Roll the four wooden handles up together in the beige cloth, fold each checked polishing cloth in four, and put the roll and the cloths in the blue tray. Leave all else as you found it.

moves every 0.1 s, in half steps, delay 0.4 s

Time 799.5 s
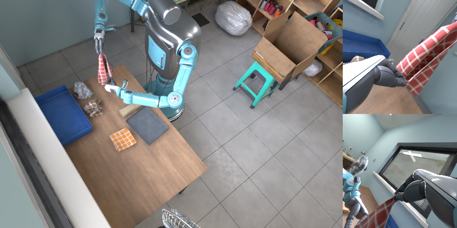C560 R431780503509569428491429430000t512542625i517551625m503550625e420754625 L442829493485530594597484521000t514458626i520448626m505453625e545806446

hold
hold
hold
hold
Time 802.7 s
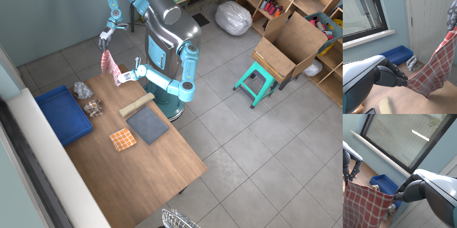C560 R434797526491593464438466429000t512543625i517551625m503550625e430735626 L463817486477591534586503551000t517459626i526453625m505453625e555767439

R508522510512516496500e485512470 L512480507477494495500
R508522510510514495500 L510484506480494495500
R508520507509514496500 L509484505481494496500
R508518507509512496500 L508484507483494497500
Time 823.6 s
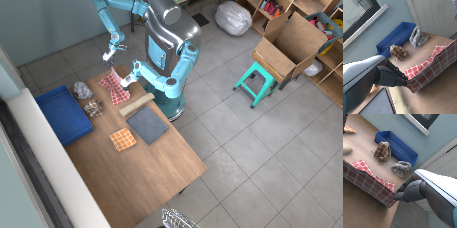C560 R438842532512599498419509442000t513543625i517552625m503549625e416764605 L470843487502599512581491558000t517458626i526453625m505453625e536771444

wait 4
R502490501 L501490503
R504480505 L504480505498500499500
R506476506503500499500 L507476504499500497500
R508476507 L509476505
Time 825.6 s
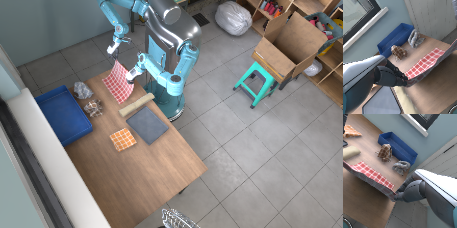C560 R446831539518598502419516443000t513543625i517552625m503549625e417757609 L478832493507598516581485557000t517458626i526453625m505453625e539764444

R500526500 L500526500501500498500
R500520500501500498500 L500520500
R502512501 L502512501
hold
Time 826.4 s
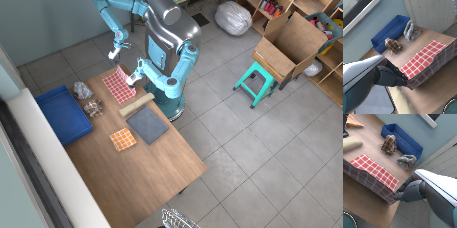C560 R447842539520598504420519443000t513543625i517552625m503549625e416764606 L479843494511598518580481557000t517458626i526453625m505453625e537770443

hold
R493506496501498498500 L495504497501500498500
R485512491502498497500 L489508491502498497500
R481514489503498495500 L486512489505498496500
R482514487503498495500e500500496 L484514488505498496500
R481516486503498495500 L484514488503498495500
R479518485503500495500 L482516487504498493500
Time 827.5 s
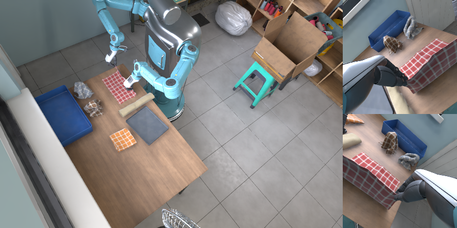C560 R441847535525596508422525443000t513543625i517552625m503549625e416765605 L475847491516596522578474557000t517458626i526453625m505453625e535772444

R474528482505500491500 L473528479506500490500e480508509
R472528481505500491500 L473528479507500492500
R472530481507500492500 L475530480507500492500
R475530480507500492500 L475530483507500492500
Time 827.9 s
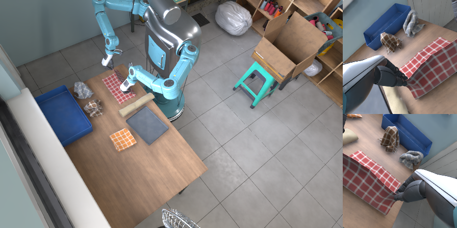C560 R436852532531594512424532443000t513543625i517552625m503549625e415768602 L470852487521594526576468557000t516458626i526453625m505453626e533775445

R477528484505500491500 L475528483504500493500
R479526485504500493500e502514480 L477528484504500493500
R481526486504500493500e504512479 L481526486504500493500
R482524487503500495500 L482524487506500494500
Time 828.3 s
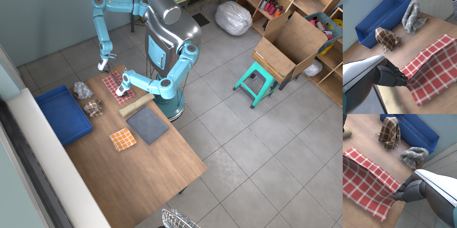C560 R431858528537591517427540445000t513543625i517552625m503549625e416772597 L464858483527591531574460554000t516458626i526453625m505453626e529778447

R483522490505500496500 L484522488505500496500
R485520491505500496500 L486520489503498495500
R486520492503500495500 L486518492502498497500
R488518493502500497500 L488518493502500497500
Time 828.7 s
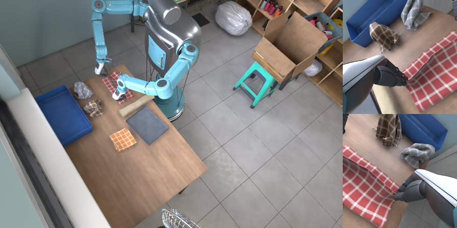C560 R427864525542589520429546446000t513543625i517552625m503550625e416775593 L460864480532588535571454553000t516457626i526453624m505453626e525782449

R493510496501500498500 L493510496
hold
L501500498500500500500
hold
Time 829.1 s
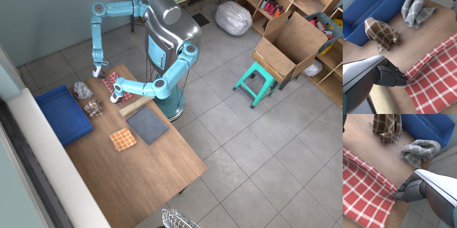C560 R424868523545587522431549448000t513543625i517552625m503550625e417779590 L457868478535586537570450552000t516457626i526453624m505453626e522786451

hold
hold
R495500497507500492500 L497502498504500493500
R494502494513502487500 L495502497511500486500
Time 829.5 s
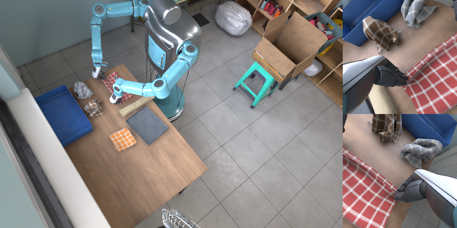C560 R424868523545586522431550448000t513543625i517552625m503550625e417780590 L457868478535586537569450552000t516457626i526453624m505453626e522786452

R494502494513502482500 L493504496513500482500
R496502495512500484500 L493502496512500484500
R496500495508500491500
R499500497
hold
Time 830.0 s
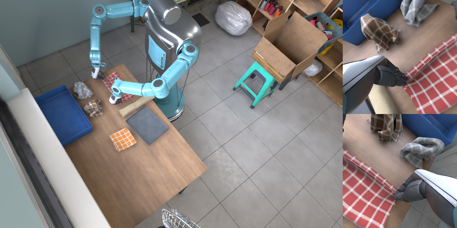C560 R423869522551582527434557451000t513543625i517552625m503550625e418782586 L456869478541582541566443549000t516457626i526453624m505453626e519788454

hold
Rt504522491m501495497 L500500500501498498500
R500500500500498500500t504514494i503490496m501499498 Lt501484494i494506497m500502497
Rt503499498i503501499m501507499 Lt500500498i495495500m499491499
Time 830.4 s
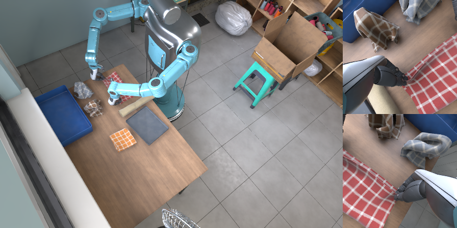C560 R423868522556577531437563454000t513543625i517552625m503550625e419784584 L456869477545578544563437546000t516457626i526453624m505453626e517790456

Rt502488500i502510500m501512500 L500498500t499512499i496486501m500487500
R500500500499500497500t501487500i501513500m500513501 Lt502513499i500484501m500487500
Rt501489500i501511500 Lt503513499i499484499m500490500
Rt500496500i501504500m500503500 Lt501505500i500493499m500496500
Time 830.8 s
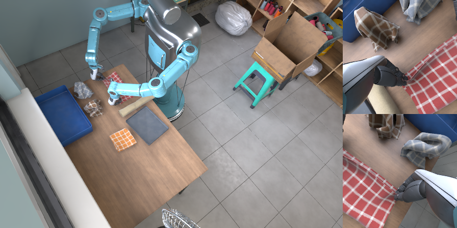C560 R422868522555577531438563454000t514542625i519552625m504551625e419784584 L456869477545577545562437547000t515457625i524452625m504451625e517790456

Lt500501500i499499500
Li500502500
hold
hold
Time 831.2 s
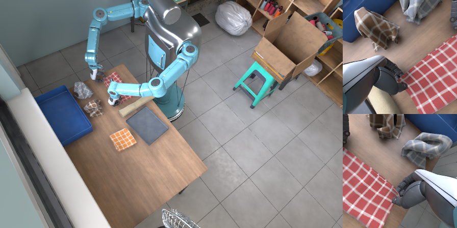C560 R422868522556577531439564453019t515530624i521564625m504564625e419784584 L456868477545577545562437547020t515470624i521435625m504436625e517790456

R497500498502500501500 L495500497501502498500
R493500496503500499500 L490500494502502497500
R487498490 L486498489
R483494485500500500500 L483494485
R480490483498500503500 L481490486498500503500
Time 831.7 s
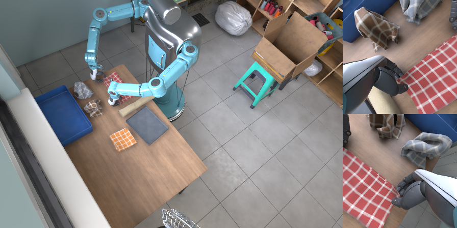C560 R422868522556577531438564454019t515530625i521564625m504564625e419784584 L456868477546577545562436546019t515470624i521436625m504436625e517790456

R479486485497500505500 L479486485495500504500
R482482487496500507500 L481480486494500506500
R487478490494500506500 L486478489495500509500e501478494
R489474491493500508500 L490476489494500510500
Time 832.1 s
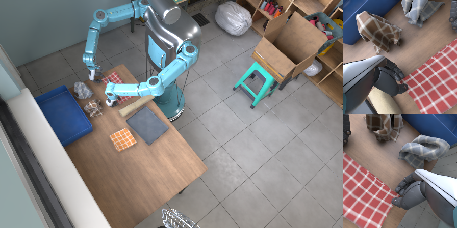C560 R419867519556577531438564454019t515530625i521564625m504564625e420785581 L452867474546576545562436546019t515470624i521436625m504436625e514790459

R492474493494500510500e495470509 L494474494492500509500
R495474497494500510500 L495474497493500508500
R497474498493500508500 L497474498495500509500
R498476499493500508500 L498476499495500509500
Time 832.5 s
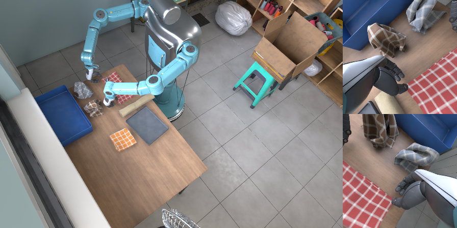C560 R415863516552581528435559451019t515530625i521564625m504564625e420782582 L448863472542581542565441548019t515470624i521436625m504436625e514786458

R500480500496500507500 L500480500496500507500
R500488500 L500488500
hold
hold
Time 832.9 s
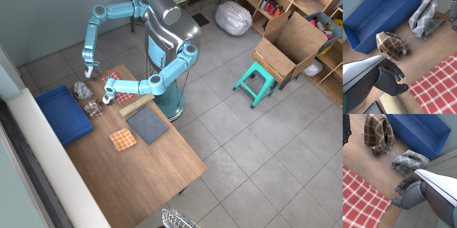C560 R414857516546585524431552449019t515530625i521564625m504564625e419777584 L447857471536585538569448551019t515470624i521436625m504436625e517782455

hold
R497494505496502500500t500498500i500502500m500502500 L501496505498508503500t500503500i500497500m500497500
R491490511492504498500t500494500i500506500m500506500 L503494511497516505500t500509500i500491500m500491500
R489488514490504497500i500505500 L502492515496518507500t500511500i500489500m500489500
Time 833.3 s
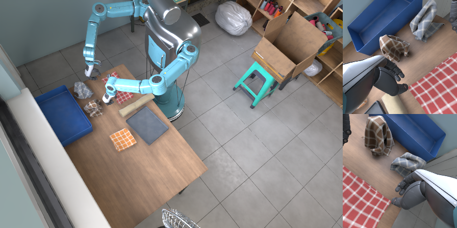C560 R414856516545586523431550448019t515530625i521564625m504564625e418775585 L447856471535586537569449551019t515470624i521436625m504436625e517781454

R489488514491504495500 L502492515496520507500
R489486514491504495500t500499500 L502492515496522507500
R489486514490504497500 L503494518498522508500
R488486516490504497500 L505494519497524510500e509490494
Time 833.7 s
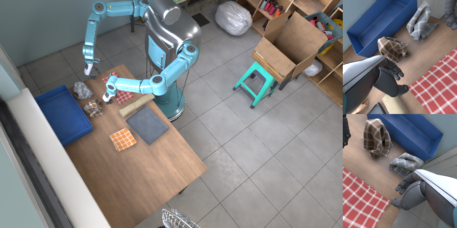C560 R413854517546587518430549448028t515525625i521568625m504568625e417775590 L448855473535588532575453546034t515477624i521429625m504429625e518780453

R485486517489506495500 L505494519497524510500e508488495
R485486517487506494500 L504494521497526510500
R485488517487506494500 L503494523497528510500
R485490517487506494500 L503496525495530511500
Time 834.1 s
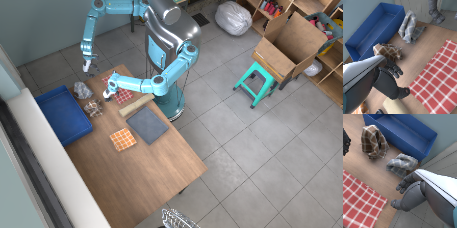C560 R411851520550586511430547446030t515524625i521569625m504570625e416774597 L449853476535591523585459533042t515481624i521425625m504425625e520779452

R484490518487508494500 L503496525495532511500
R483492520485508493500 L504498528494534510500
R483496520485506493500 L503498530494534513500
R484500518483506494500 L503500530499536513500
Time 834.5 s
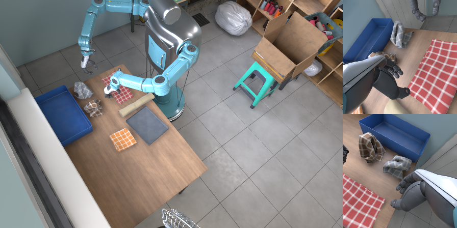C560 R408848523553585500429545445030t515524625i521569625m504570625e415775605 L449852481531594514593467516042t515481624i521425625m504425625e522778451

R485500517483506494500 L503500530503536511500
R483500516483508494500 L503504534504536509500e501506498
R483502516481508496500e504510533 L503506537504538509500e500506500
R483502513481506496500 L502508536503538511500
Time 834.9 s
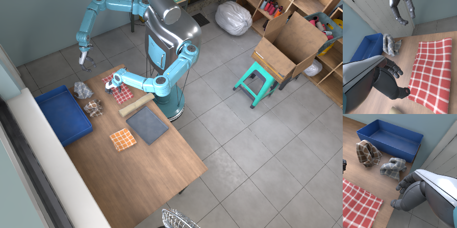C560 R404847527556582488428541444030t515524625i521569625m504570625e415777614 L450852486524597503597476492042t515481624i521425625m504425625e523779450

R483502513483506494500 L502508536503536511500
R484504511484506495500 L502510536504534509500
R484504511484506495500 L499512532504532509500
R485504510484506495500 L500514528504532509500
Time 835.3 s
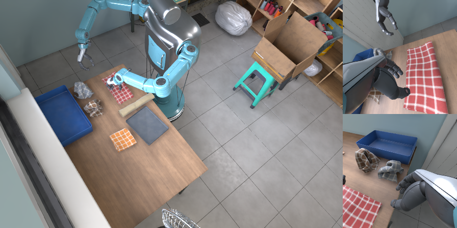C560 R401847530558577474427536442030t515524625i521569625m504570625e416780621 L450853494517599499592484465042t515481624i521425625m504425625e523780450

R483504509484504495500 L501514526504530509500
R483504509486504496500 L500514523504528509500
R483504509488506497500 L499514521502526508500
R484502507488504497500 L499514518502526508500
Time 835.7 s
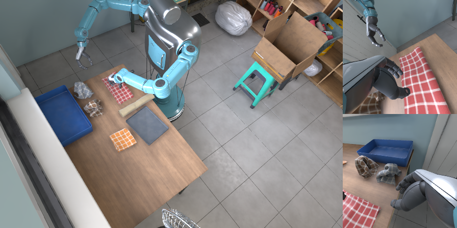C560 R397848532560571463426532441030t515524625i521569625m504570625e417784626 L450856501510600498581491443042t515481624i521425625m504425625e523785451

R484502507488504497500 L499514513503524507500
R483506509488504497500 L499516509502518504500
R481506507488504497500 L499518509501514503500
R480508506483504497500 L499528506501508503500e493514508
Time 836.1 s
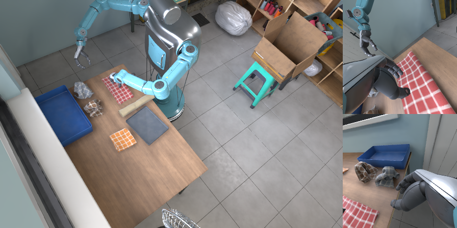C560 R393848533560565453424528441030t515524625i521569625m504570625e418788629 L449859506502600499567498426042t515481624i521425625m504425625e522790452

R478510505482504499500 L498532503
R485508502 L499522502
R496502500496502500500
hold
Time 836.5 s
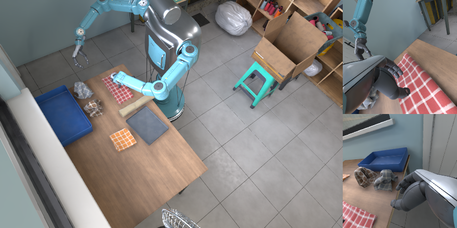C560 R390849534560559446423523440030t515524625i521569625m504570625e420793630 L449863507500600500560500420042t515481624i521425625m504425625e521794454

hold
L500506500
L500512500
L501516503
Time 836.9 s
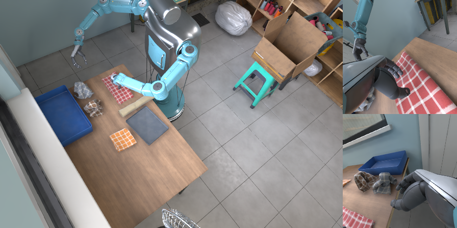C560 R388850534559556442422520440030t515524625i521569625m504570625e420796631 L449866508500600500560500420042t515481624i521425625m504425625e521795454

L501518503
L501516503498502499500
L501514503
L501508503500500500500
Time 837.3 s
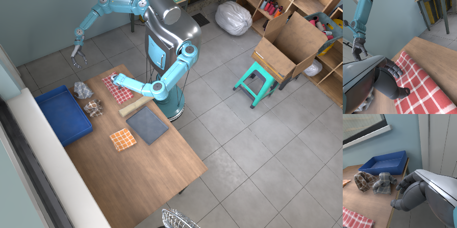C560 R388850534559556442422520440030t515524625i521569625m504570625e420796631 L449868508500600500560500420042t515481624i521425625m504425625e521797455

hold
hold
hold
L500502500
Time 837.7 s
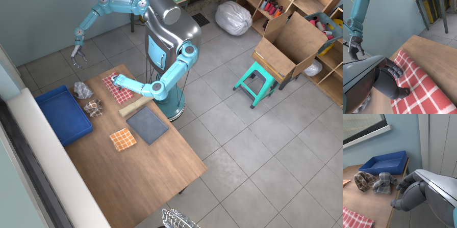C560 R388850534559556442422520440030t515524625i521569625m504570625e420796631 L449871508500600499560499420042t515481624i521425625m504425625e520798456

L500506500
L500508500
L500508500
hold
hold
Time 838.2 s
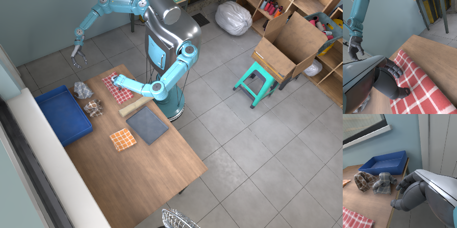C560 R388850534559556442422520440030t515524625i521569625m504570625e420796631 L449871508500600499560500420042t515481624i521425625m504425625e520799456

Lt500494500i500504500m500504500
hold
Li500504500m500504500
Lt500495500i500504500m500504500
Li500504500m500504500
Lt500496500i500504500m500504500
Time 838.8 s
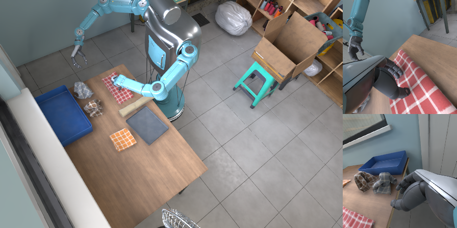C560 R388850534559556442422520440030t515524625i521569625m504570625e421796631 L449871509500600500560500420037t515479624i521428625m504428625e520799456

Lt500495500i500504500m500504500
Li500504500m500504500
L501506498t500495500i500504500m500504500
Lt500495500i500504500m500504500
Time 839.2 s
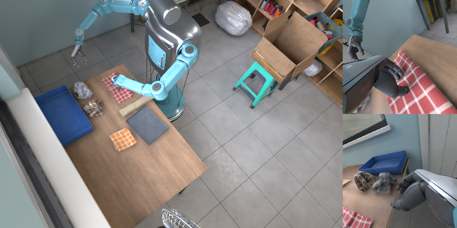C560 R388850534559556442422520440030t515524625i521569625m504570625e420796631 L449871508500600499560500420029t515476624i521432625m504432625e520799456

Lt500495500i500504500m500504500
Lt500494500i500504500m500504500
Lt500494499i500505500m500504500
Lt500494499i500505500m500505500
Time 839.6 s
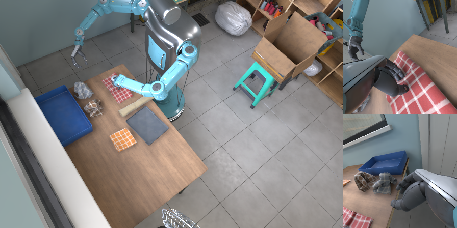C560 R388850534559556442422520440030t515524625i521569625m504570625e421796631 L449871508500600499560500420021t515472625i521436625m504437625e520799456

L502508501t500494500i500505500m500505500
Li500505500m500505500
Lt500495500i500505500m500505500
Lt501493500i500506500m500505500
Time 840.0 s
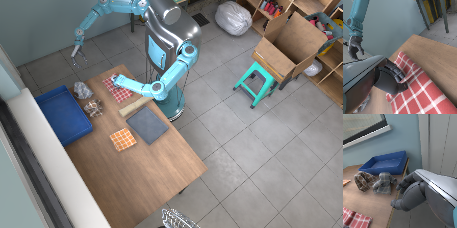C560 R388850534559556442422520440030t515524625i521569625m504570625e420796631 L449871508500600499560500420010t515467624i521441625m504442625e520799456

Lt501495500i500506500m500505500
L503508499t501498499i500508498m500506499
L502508497t501490497m500504498
L502508497t502480494i499511496m500506497
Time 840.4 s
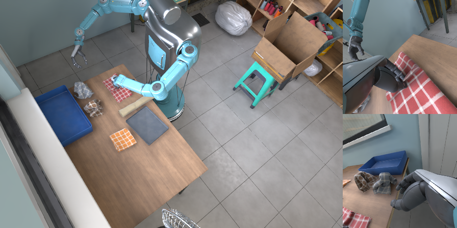C560 R388850534559556442422520440030t515524625i521569625m504570625e420796631 L449871509500600499560500420003t514464625i521445626m504447626e520799456

Lt503472491i498514494m501507496
Lt503471489i497515493m501508495
Lt503471489i497516493m501509495
hold
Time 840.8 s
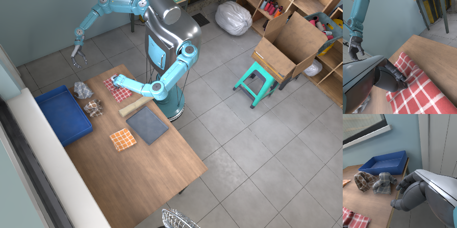C560 R388850534559556442422520440030t515524625i521569625m504570625e420796631 L448871509500600500560500420001t514465626i522449626m504449626e520799456

hold
hold
hold
hold
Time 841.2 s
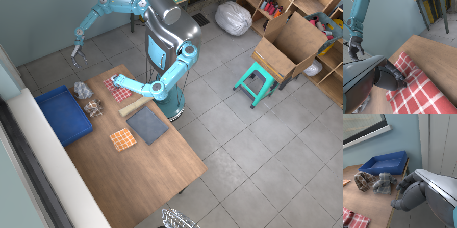C560 R388850534559556442422520440030t515524625i521569625m504570625e421796631 L449871509500600499560500420000t514463626i517447626m505448626e520799456

hold
hold
hold
hold
hold
L501506498
hold
hold
L501508498
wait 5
L503492499
L503476499
L501466498
L500462500
L500462500
L501460498503500499500
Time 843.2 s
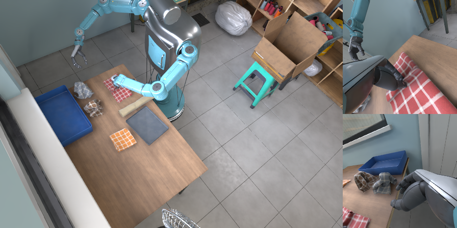C560 R388850534559556442422520440030t515524625i521569625m504570625e420796631 L449869508500600499560499420000t514463626i516447626m505448626e520797455

L502458497503498499500
L500454496503496502500e507472488
L501450494503496502500
L501450491503496502500
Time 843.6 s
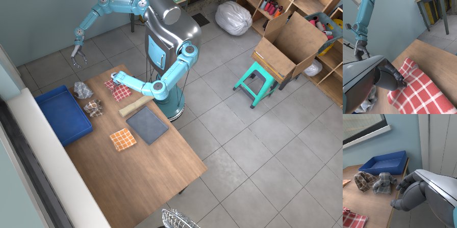C560 R388850534559556442422520440030t515524625i521569625m504570625e420796631 L449861508500600500560500420000t514463626i516447626m505448626e521793453

L501452491503496502500
L501458487503494502500
L504464481504486505500
L506472475504478505500
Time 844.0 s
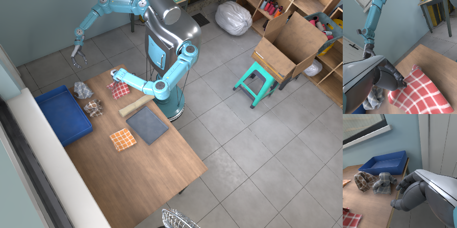C560 R388850534559556442422520440030t515524625i521569625m504570625e420796631 L449850507498600502562503422000t514463626i516447626m505448626e524788451

R500500500 L511476467504472505500
L514478457503470507500e548476475
L518478448505468508500e558476474
L520478440505466508500
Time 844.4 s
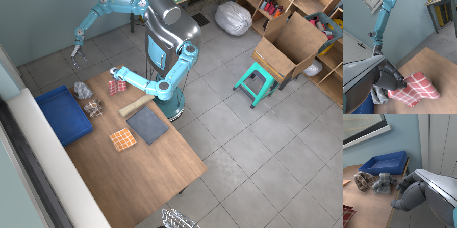C560 R388850534559556442422520440030t515524625i521569625m504570625e420796631 L450842503495600505570507429000t514463626i516447626m505448626e529784447

L523482432505466508500
L523484427505466508500
L523488427504464505500
L520492428503464507500
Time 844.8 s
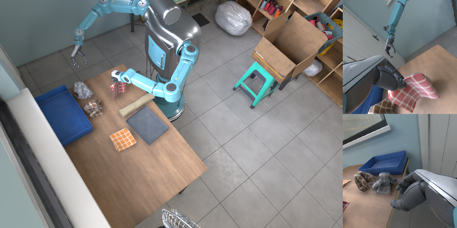C560 R388850534559556442422520440030t515524625i521569625m504570625e421796631 L453837492489599506584513448000t514463626i516447626m505448626e540779442

L514496431502464508500
L508498432502464508500
L506500429501464510500
L505502426498464511500
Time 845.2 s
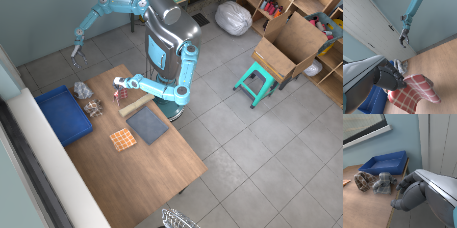C560 R388850534559556442422520440030t515524625i521569625m504570625e421796631 L458834477482598505594519472000t513463626i517447626m505448626e554780439

L502500427498466511500
L497500428498466511500
L491502429499466509500e506512501
L487502436499466509500e497510501
